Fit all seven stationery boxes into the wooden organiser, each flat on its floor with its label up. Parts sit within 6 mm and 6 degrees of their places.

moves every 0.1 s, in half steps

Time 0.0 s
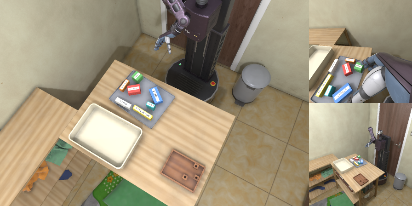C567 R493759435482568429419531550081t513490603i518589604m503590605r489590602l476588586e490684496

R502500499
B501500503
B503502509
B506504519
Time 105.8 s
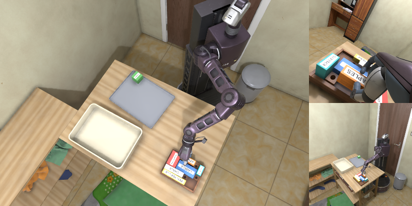C567 R525818294516596478452488413013t515521591i514556592m505538553r492536547l482535542e574739351

R499508504
R500508506
R501510504
R500514503e493510496
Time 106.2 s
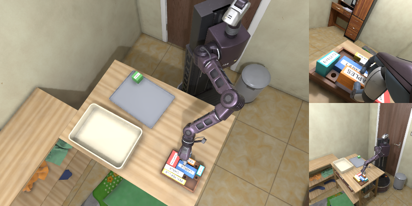C567 R525820294516596478452488413013t515521591i514556592m505538553r492536547l482535542e574741350

R499518499
R497514500t498508497
R501510501
R501504501
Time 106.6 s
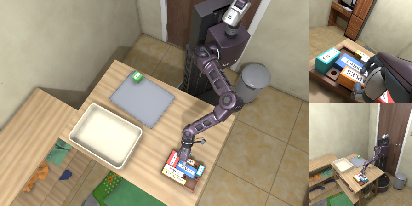C567 R525823294516596478452488413013t514521591i514556592m505538553r492536547l482535542e573743349

R503504500
R500506500
R501510501
R501516501
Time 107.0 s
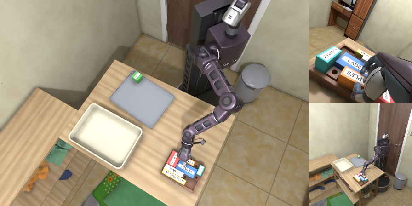C567 R525825293516596478452488413013t514521591i514556592m505538553r492536547l482535542e573745349

R501518504
R501512504
hold
hold
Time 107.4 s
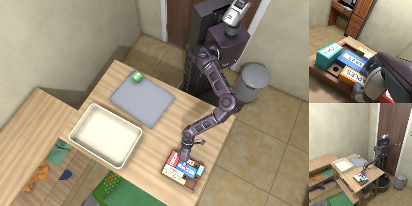C567 R525827294516596478452488413013t514521591i514556592m505538553r492536547l482535542e573748349

hold
R501500501t500504498i501494497
Rt499500500i500499500
Rt500498500i500502500
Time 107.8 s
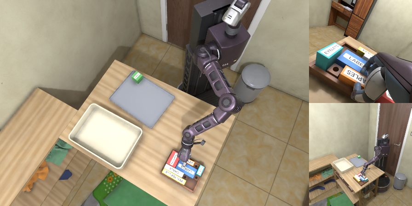C567 R525828293516596478452488413014t513521591i514556593m505538553r492536547l482535542e573748349

Rt499495501i499504500
Rt499492501i499509499m500499502r500500501l500500501
Rt500496499m500499505r500497503l501498504
Ri500505499r500499504l500499503
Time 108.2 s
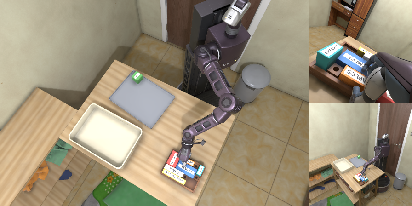C567 R525828293516596478452488413024t513515591i513565592m505537556r492534549l482534545e573748349

Ri500500499m500500505r500499503l500499505
Ri500499500m500500505r500500505l500499503
Rl501499503
Rr500500503l501499502
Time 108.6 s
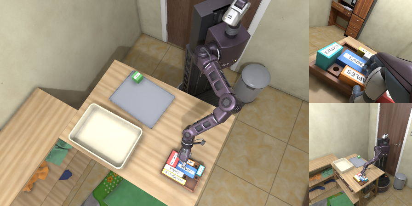C567 R525828293516596478452488413023t513515590i513564592m505537562r492534554l482533549e573748349

hold
R500486503r500500501l500500501
R501468504
R503464503
R503476503
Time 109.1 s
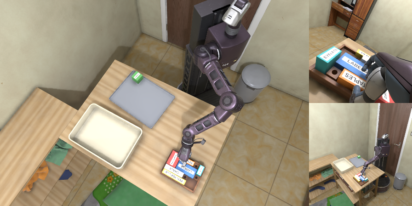C567 R525824294516596478452488413023t513515590i513564592m505537562r492534555l482533550e573744350

hold
hold
hold
Rt500500501i500500502m500500501
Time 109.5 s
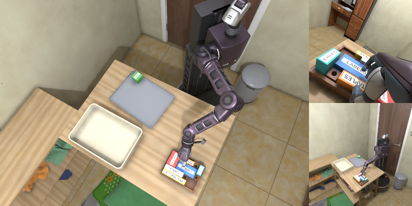C567 R525823294516596478452488413023t513515590i513564592m505537562r492534555l482533550e573744350

Rt501496507i500506508m500500510
Rt501488513i501515513m499512530
Rt500479512i505521510m499531539
Rt501479505i506516504m500548530
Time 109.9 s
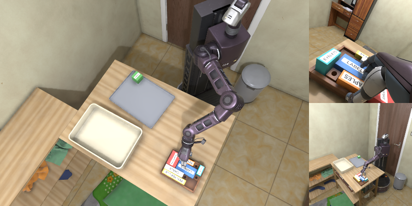C567 R525823294516596478452488413060t514498605i516585605m504557600r492534555l482533550e573744350

Rt499487500i505507500m501540513
Ri503502499m501524501
Rm501509499
hold
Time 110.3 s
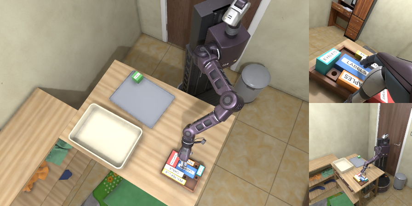C567 R525823294516596478452488413081t513490603i520588604m505589605r492534555l482533550e573744350

R499484501t499509501i500492501m500495500e492482500
R496460504500502500500i500491501m500490500e494460506
R477444514499508504500t500505501i500493501m500496500e493456507
R447446532497518508500t500502500m500497500e498468507
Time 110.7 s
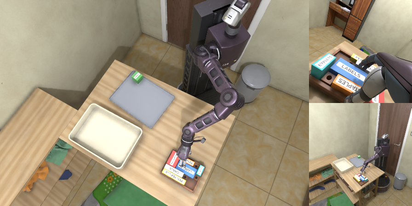C567 R523817294515596477450488414071t512498605i520580605m505582605r492534555l482533550e573738350

R420460547494526511500t500504500i500497500m500498500e489486500
R404476556494532511500t500511501i499495501m500495500r500500498l500500498
R398488559496534513500t500502500i500499500m500499500r500499500l500501500
R396492562497534511500t500497500i500502500m500499500r500500501l500500501
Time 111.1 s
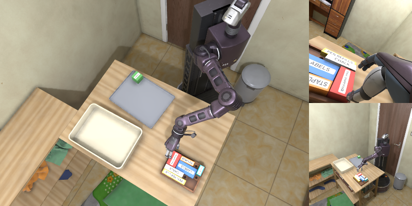C567 R503811305501596472434480428062t513504605i520577606m505579605r492534555l482533550e570737350

R398492562498534510500m500501500l500500501
R400490566498536510500e456512486
R401492570500536508500
R404494573503536506500
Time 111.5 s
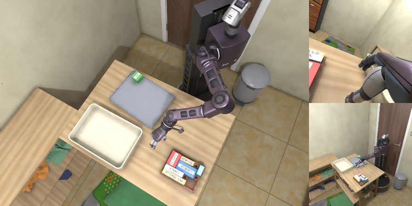C567 R483810318490596473420476445067t512500605i520579606m505580605r492534556l482533550e563740347

R409496576503536503500
R412496579503536500500e434494494
R416498586501538499500e435492496
R420498593501538499500e432494499
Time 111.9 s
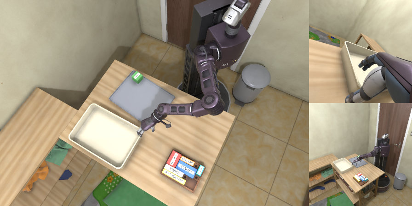C567 R466810333484596478409477466067t512500605i520579606m505580605r492534556l482533550e551739346

R429500599500538500500e441504499
R436500601500538500500e445502500
R444498606501540501500e443502505
R453498609501540501500
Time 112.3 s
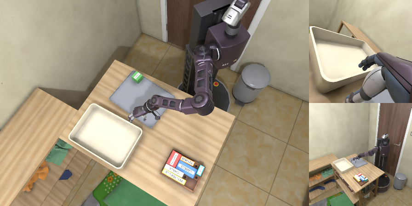C567 R453810353479596483403477490067t512500605i520579606m505580605r492534556l482533550e540740346

R461500615501540501500
R468500617501538501500
R478500618500536500500
R484500619499536499500e442498514
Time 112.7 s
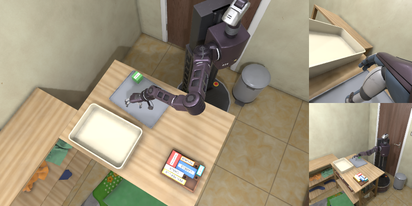C567 R447810376475596489404477515067t512500605i520579606m505580605r492534556l482533550e530741347

R489502621497536494500
R493506623496534493500
R499506623495534491500
R502506620492532491500
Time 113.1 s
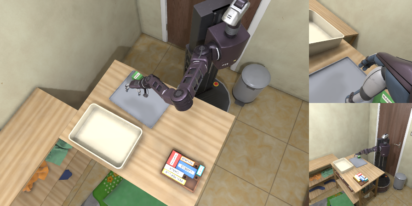C567 R445811400478597491409482538067t512500605i520579606m505580605r492534556l482533550e516740352

R506506622490532490500
R509508622490530490500
R510508618490530490500
R511510609490528493500
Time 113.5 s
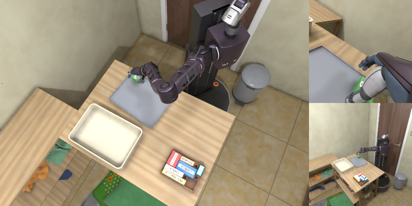C567 R447813423482598488418492556067t512500605i520579606m505580605r492534556l482533550e500740362

R508516586492522494500e437512555
R507528560494516494500
R505528534
R504516513500504500500
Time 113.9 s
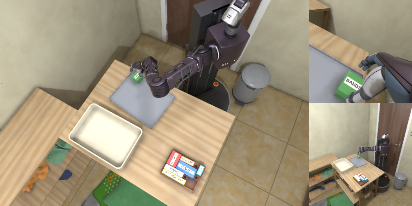C567 R448818434484598486423497564067t512500605i520579606m505580605r492534556l482533550e490743371

hold
hold
hold
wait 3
R503498497
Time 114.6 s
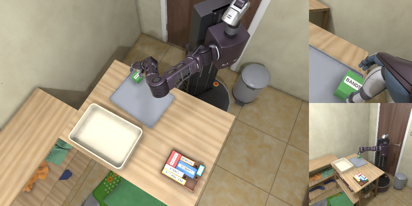C567 R448818434483598486424496564067t512500605i520579606m505580605r492534556l482533550e490744371

hold
hold
hold
R503518500
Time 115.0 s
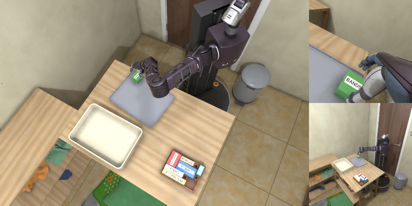C567 R448818433483598486424496564067t512500605i520579606m505580605r492534556l482533550e490743371

R503534503499498499500
R503540503
R501534501
R503520500
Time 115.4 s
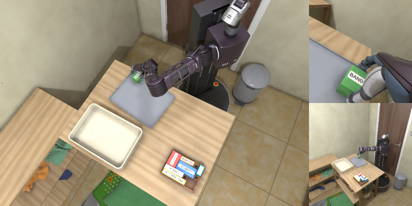C567 R448824434484598486423497564067t512500605i520579606m505580605r492534556l482533550e487746373

hold
hold
hold
Rt500503500i500497500m500495500
hold
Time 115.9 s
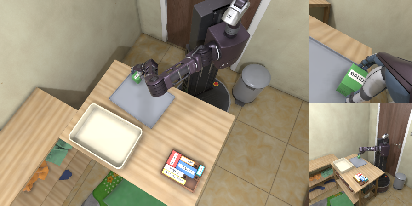C567 R448825434484598486423497564064t513501605i520577606m505577605r492534556l482533550e487747374

Ri500497500m500495500
Rt500502500i500497500m500495500
Rt500502500i500497500m500495500
Ri500497500m500495500
